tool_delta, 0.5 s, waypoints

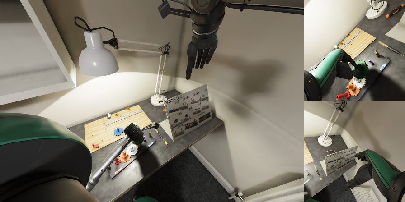R 147 148 369, 0 100 0, 47 0 88, 96, tips 15 -12 123, 21 106 124, 4 106 125, -13 107 122, -28 104 102. L -99 543 341, 1 100 0, 35 -1 -94, 2, tips 15 -35 125, 16 -58 126, 7 -45 63, -10 -42 56, -22 -41 51. Base. Camera 672, -1 62 78, 100 2 0

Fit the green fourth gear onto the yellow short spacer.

R500500500 L499499511501501511498t502486496i502514495m500500500r500500500l501501500 B500500500
